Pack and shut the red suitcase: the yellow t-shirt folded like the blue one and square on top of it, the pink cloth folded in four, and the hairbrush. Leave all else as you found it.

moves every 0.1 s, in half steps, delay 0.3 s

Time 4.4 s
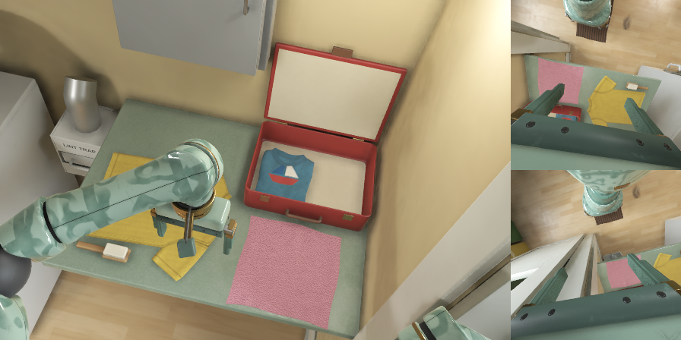C554 R557673282500600500403500524110e622636254 L489691348500600501403500525110e426651316

hold
B500502500
B501509500
L498500500 B501518500
R494498501 B502527500
B502534500
B502541500
B503548500
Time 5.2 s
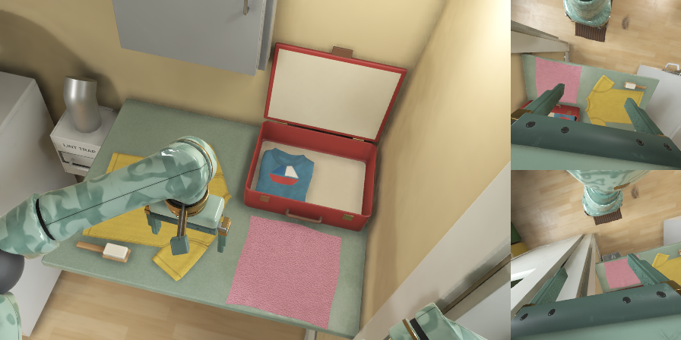C554 R553673284500600500403500524110e619636256 L485691350500600501403500525110e423651317

B504554500
B504557500
B503559500
L500498498 B503560500
B504560500
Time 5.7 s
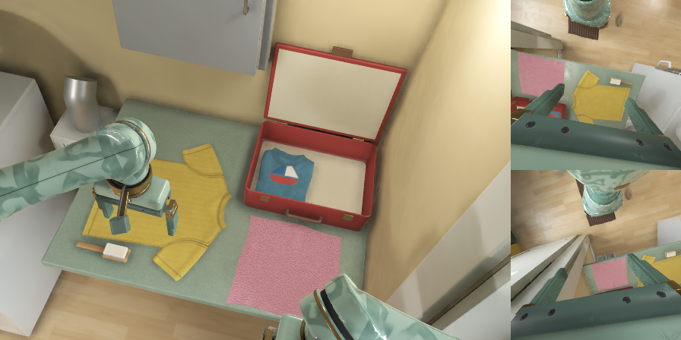C554 R529673291500600500403500524110e597636263 L461691358500600501403500525110e401651324

B504557500
B503555500
B503551500
B503546500
B502538500
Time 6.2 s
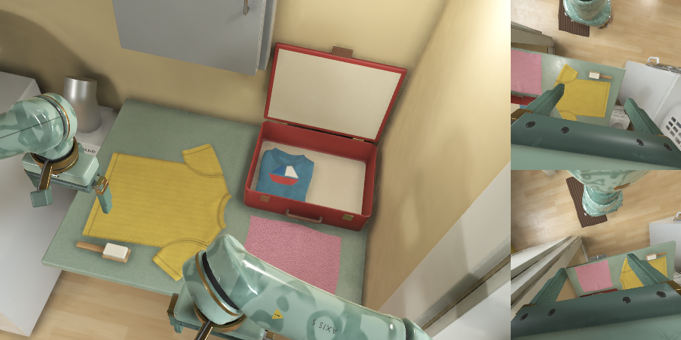C554 R499673301500600500403500524110e567636273 L431691368500600500403500525110e371651334

B502530500
B501522500
B501513500
hold
B502501500
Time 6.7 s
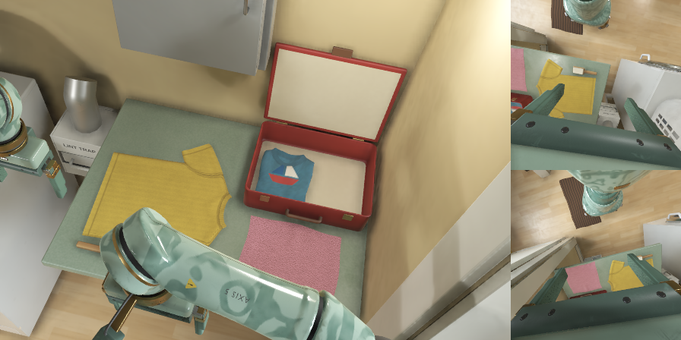C554 R479673308500600500403500524110e545636280 L411691374500600500403500525110e350651341

B504501500
B507502500
B509502500
B512503500
B514504500
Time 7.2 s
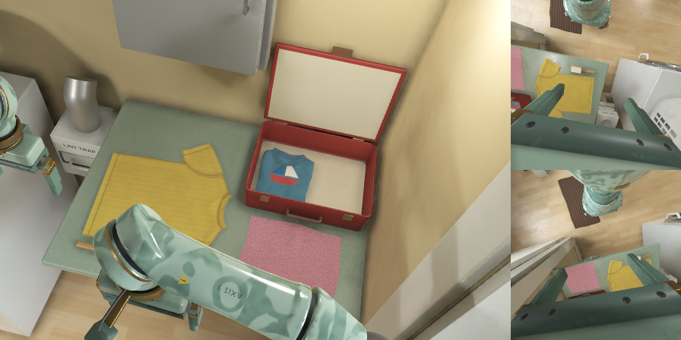C554 R478673309500600500403500524110e542636281 L410691375500600501403500525110e347651343

B516505500
B518505500
B520505500
B522505500
B524506500
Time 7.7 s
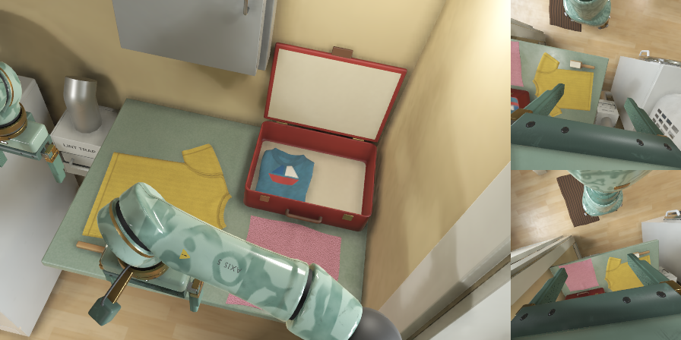C554 R477673317500600500403500524110e542636288 L409691383500600501403500525110e347651349

B525507500
B526507500
B527507500
B528507500
B528507500
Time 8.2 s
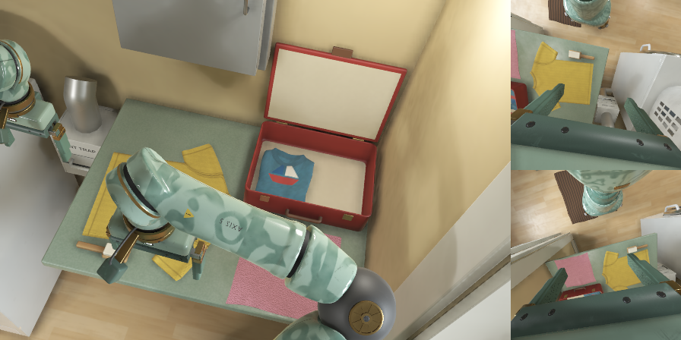C554 R477673329500600500403500524110e542636300 L409691396500600500403500525110e347651362

B528507500
B528507500
B528508499
B527507499
B526507500
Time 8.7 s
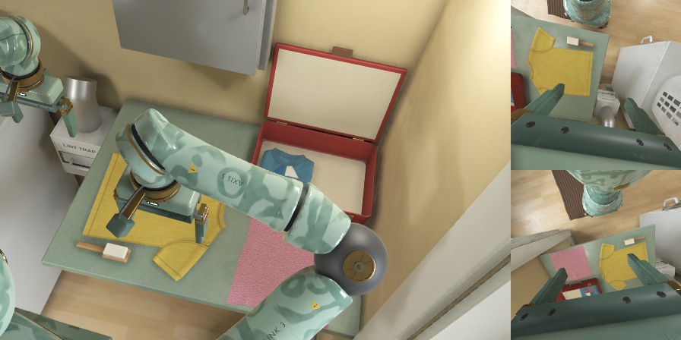C554 R477673345500600500403500524110e542636316 L409691411500600500403500525110e347651377

R500500498 B526507500
B525507500
B523506500
B521505500
B520505500
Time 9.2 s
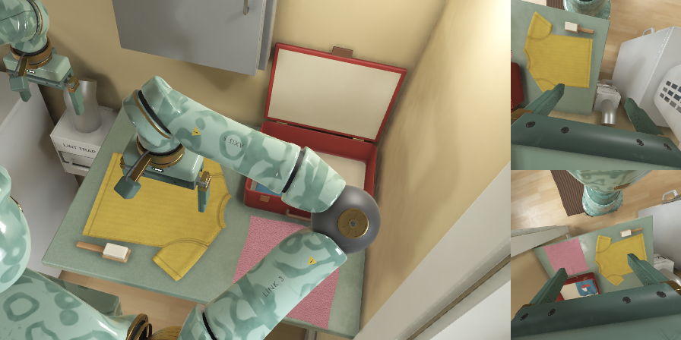C554 R477673359500600500403500525110e542636330 L410691426500600501403500525110e347651392

B517504500
B515504500
B513504500
B511503500
B509502500
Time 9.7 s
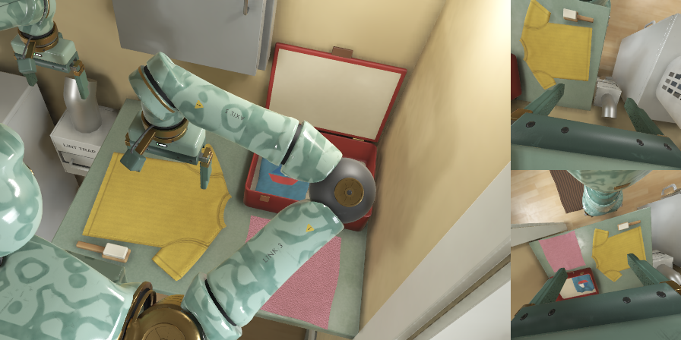C554 R478673370500600500403500525110e542636342 L410691437500600500403500525110e347651403

B506501500
B503501500
hold
hold
hold
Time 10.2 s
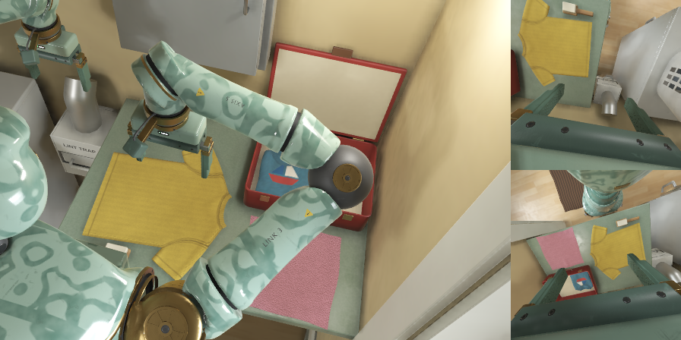C554 R478673375500600500403500525110e542636347 L410691442500600500403500525110e347651409

hold
hold
R500506500e500506500 L500506500e500498500
R500520500e502518502 L500520500e498502500
R500536500e503534507 L500536500e496512501
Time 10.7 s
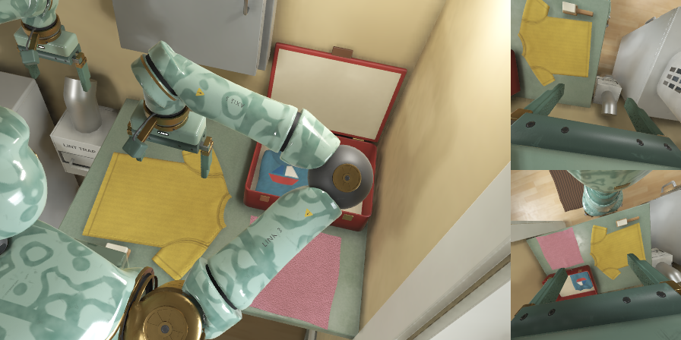C554 R477673375500600500403500525110e542636348 L410691442500600500403500525110e347651409

R500546502e504544511 L500548502e495524503
R500556502e506550513 L500558502498500500500e495534505
R500550500e506546511 L500550500e497532506
R500542498498500500500e504542511 L498542498e497530506
R500538498e504542511 L498536498e497532506
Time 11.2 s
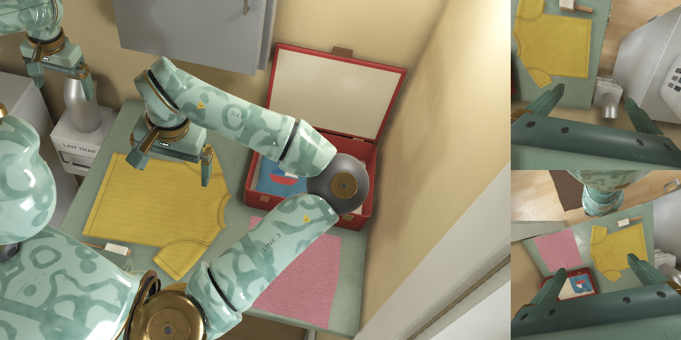C554 R477682376500600500403500525110e543642349 L410700442500600500403500525110e346654409

R498540500e504544513 L500540498e497534508
R498544500e506548513 L500544500e497536508
R500544498e505548515 L500544498e497536508
R500542498e506546513 L498540498e497534508
R498534498e504542513 L498534498e495528505
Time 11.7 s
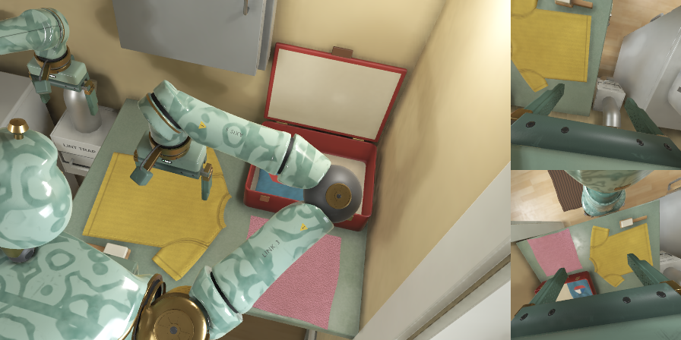C554 R477694376500600499403500525110e544654352 L410712442500600500403500525110e345663411

R499524496502500500500e502534511 L498522498e497522504
R499510496 L499506496502500500500e498506500
hold
hold
hold
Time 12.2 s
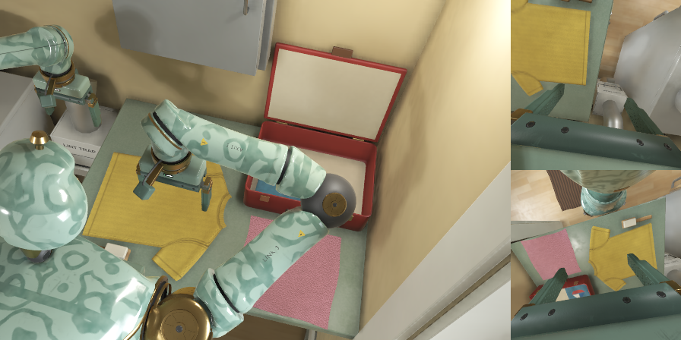C554 R478703376500600500403500525110e545666356 L410721442500600500403500525110e344671413

hold
R500502510 L504502501500504500500
R500502520502500500495 L506500501500510500495
R500504533 L508500503500512500500
R501506539502498498497 L509502504500514500495
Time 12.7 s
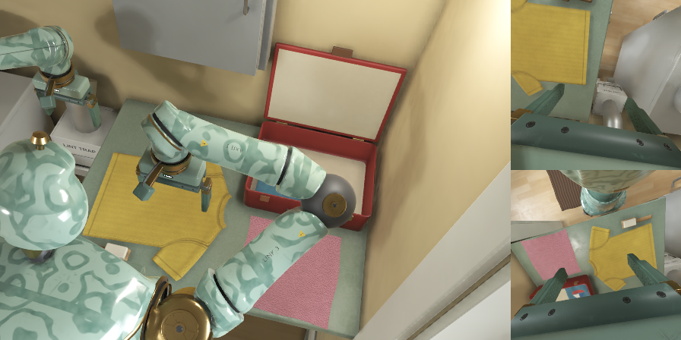C554 R477703376500600500403500525110e545666356 L410721442500600501403500525110e343671412

R502508545502498498500 L511504504500518500500
R503508549504498499496 L511504504500520500496
R503512553 L513504504500522500500
R502514557504498499495 L513508504500524500494
R503518563506498499500 L513512504500526500500
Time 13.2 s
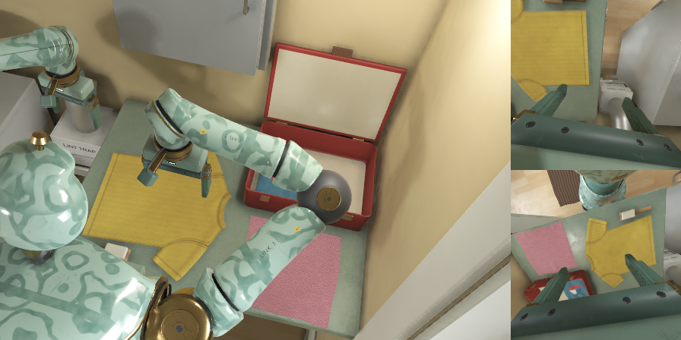C554 R478705385500600501403500524098e544666358 L412721443500600501408500538097e346672414

R503520565506498499494 L515512505500528500494
R503526565506498499500 L515516507500528500500
R504528568506498499494 L515518507500530500493
R504532570506496499500 L515522507500532500500
R504536570506496499494 L517524507500534498494
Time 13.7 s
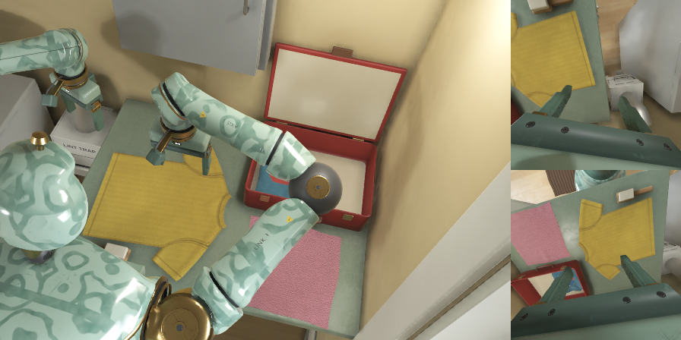C554 R479709402501600505402500522087e540668363 L416724444500600500419500559085e349675416

R504540570506498499500 L515528507500534498500
R502542567508498499493 L513532506500534500493
R503546565508496499500 L513534504500536500500
R503548563506496499494 L515536505500538500492
R503552562506498499500 L513538506500536500500
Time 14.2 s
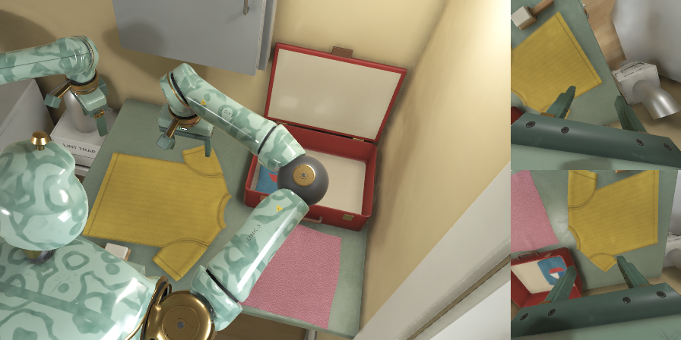C554 R480719420502600509402500519068e536672370 L420731446500600500440500580065e353682419

R504552560509498497493 L511540508500536500494
R504554556508496499500 L509540506500536498500
R503554553506496499495 L509540504500536498493
R503556549506498499500 L509542506500536500500
R502554545506498499494 L507542505500534500494
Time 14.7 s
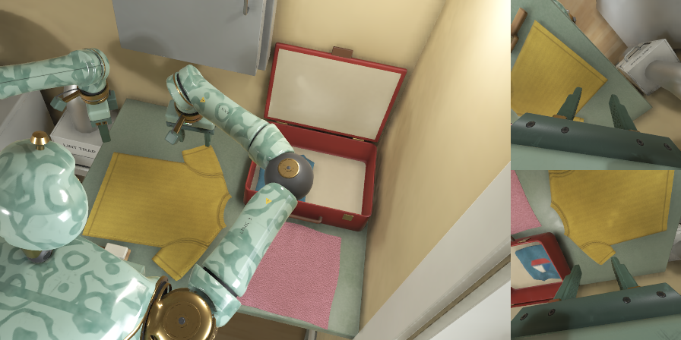C554 R481733437503599515401500517055e531680376 L424741448500600500471500596051e356691421

R503554541506496499500e487542514 L505540505500532500500
R504552537506496499496e485542516 L505538505502530500497
R504550535506498499500 L505538505502524500500
R503546531 L504538503500518498500
R503548527504500499500 L502540502
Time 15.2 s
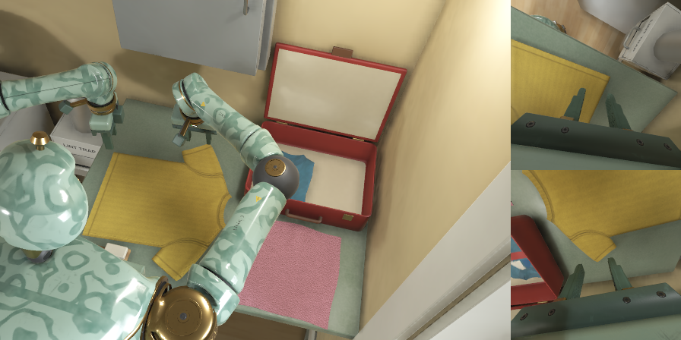C554 R482747450503598519401500514040e526689382 L425752450500600499502501600035e359701422

R502550523 L499540504
R503548519 L502540502
R501546516 L502540502
R501542514 L502536502
R502538511 L500532500
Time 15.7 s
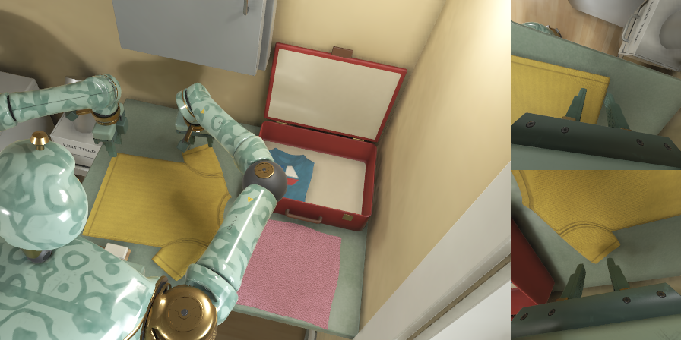C554 R483761457503598522401500513040e522698385 L426763451500600499513501599035e360709422

R501532508 L500528500
R501526506 L500522500
L500512500
R500502500
hold
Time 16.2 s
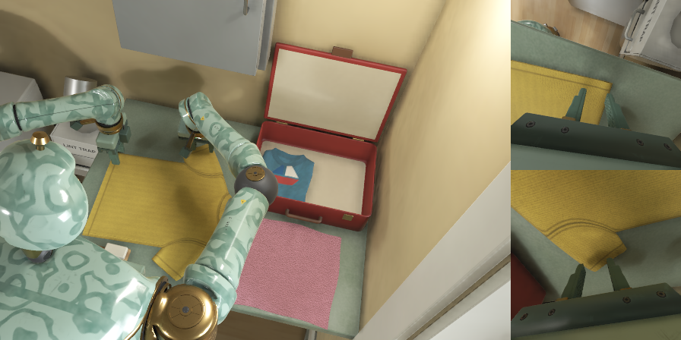C554 R483771461503598522401500513040e518705386 L427772452500600499513501599035e361715421

hold
hold
hold
L500496498
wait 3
R500500498 L500502498
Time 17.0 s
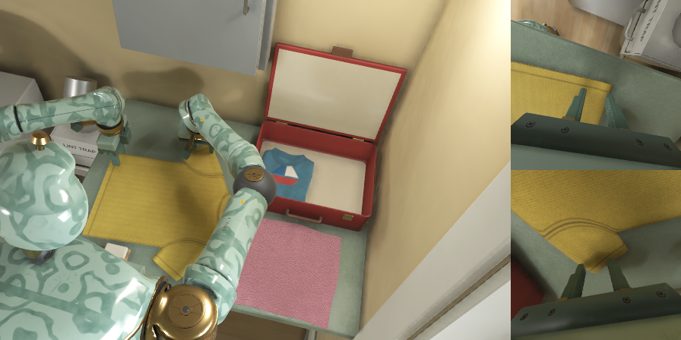C554 R483773461503597522401500513040e517706387 L427773452500600500513500599035e361716421

R500504500 L500504500
R500508500 L500508500
R500510500 L500508500
R498510498 L500510500
R498508498 L500510500
R500508500 L500508500
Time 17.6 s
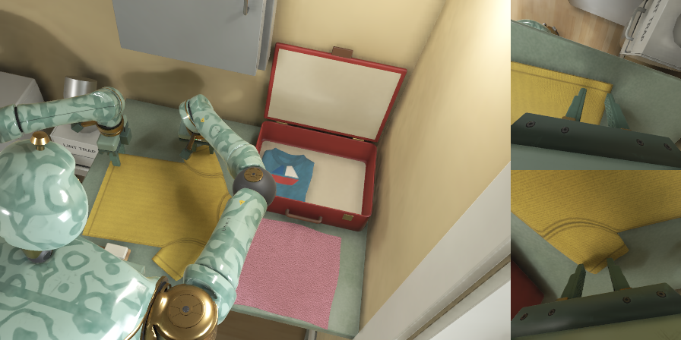C554 R483773461503597522401500513040e517706387 L427774452500600500513500599035e361716421

R500506500 L500506500
hold
hold
hold
R502502500 L498504500
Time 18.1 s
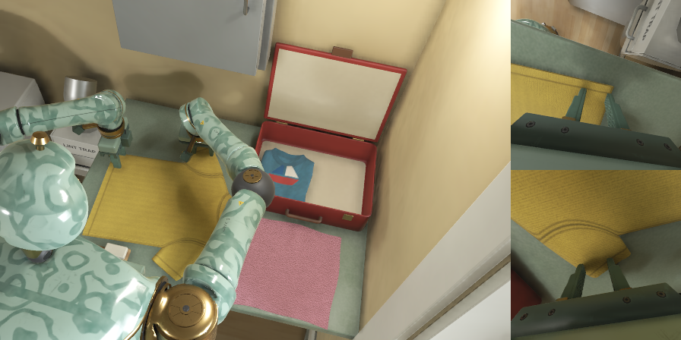C554 R483776461503597522401500513040e517708387 L427777452500600500513500599035e362718421

R500504500 L498506500
hold
R500502500
hold
hold
hold
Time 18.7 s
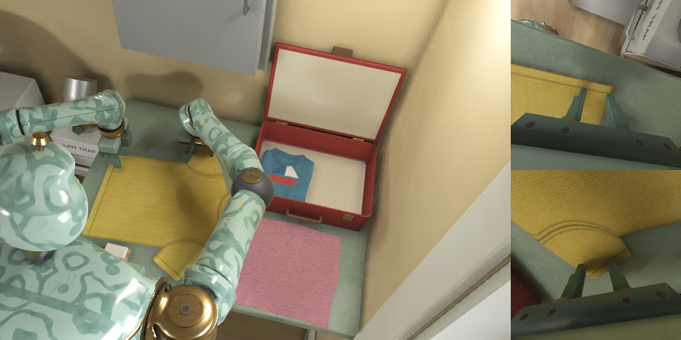C554 R483777461503597522401500513040e516708387 L427777452500600500513500599035e362718421

R500502500500500500495 L498506498500500502496
R500504500500500500490 L499506496500500502490
L499506494
R500504498500500500495 L499506494500500500497
L499506494
R502504500498500500495 L497506493500500500496
L497506493
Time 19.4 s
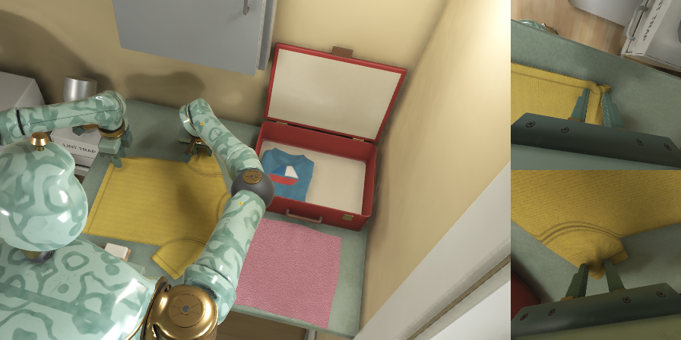C554 R483777461503597522401500513025e517708387 L427777451500600500513500599022e362718421

R500504500500500498495 L499506494500500500495
L499506494
R502504500500500500495 L499506494500500500497
L499506494
R502504498500500500497 L499506494500500500497
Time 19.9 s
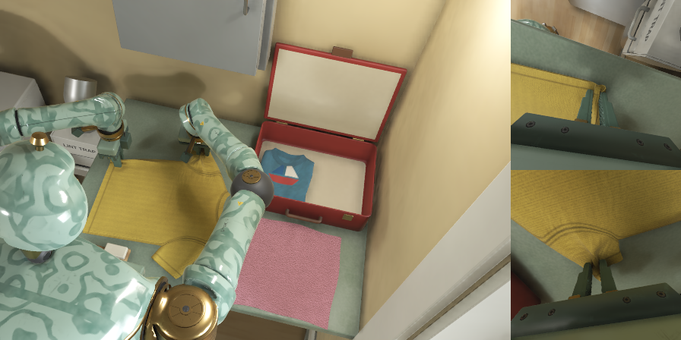C554 R483777461503597522401500513015e516708387 L427777450500600500513500599013e361718421

L497506493
R500504500 L497506493
hold
hold
R502504500500500500495
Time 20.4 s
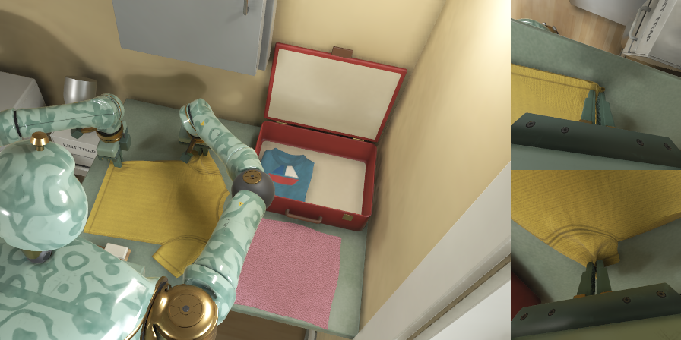C554 R483777461503597522401500513005e517708387 L426777449500600500513500599005e360718420

hold
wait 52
R500498498 L498504498
R501490494
R499484492502500498500 L498500498502502500500
R499478492504500499500 L498498498
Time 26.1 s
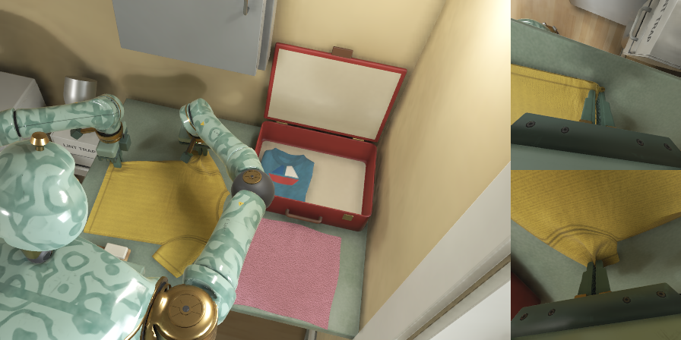C554 R483777461502597522401499513003e517708387 L426777449500600500513500599005e360718420

R498476489504500499500 L498496498504500501500
R498474487504500501500 L498494498
R499472484506500501500 L499492496504500499500
R499470482506500499500 L501492494506500499500
R496472479506500499500 L501492494506500499500
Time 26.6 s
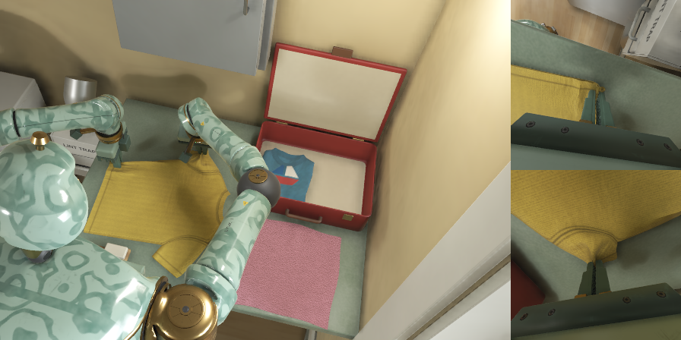C554 R483773459503597525401500513003e520706386 L426776449500600502513498599005e359718420

R496474477506500499500e522490490 L499492496506500499500
R497474471506500499500e527492485 L499490496506500499500
R496474467508500499500 L499490494508500499500
R494474462510500500500 L497490491512500500500
R493476458509500497500 L498492487513500498500
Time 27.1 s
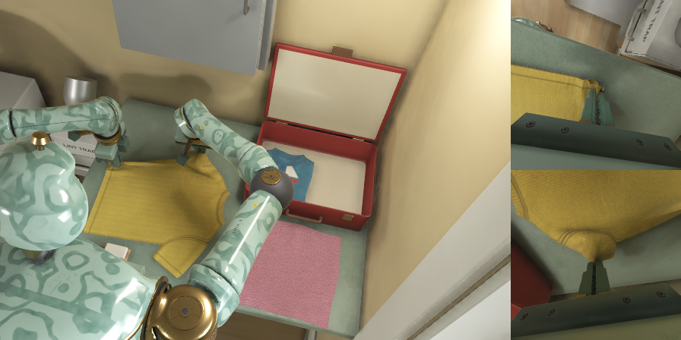C554 R482765455504595530401500513003e526701383 L426774448501600507513493599004e357717420

R494478454509500497500 L498492487514500499500
R494482452508500499500 L498494487514500499500
R494484452510500500500 L498494487516500499500
R494490454510500500500 L499494486514500499500
R494498454509500497500 L498496487514500499500
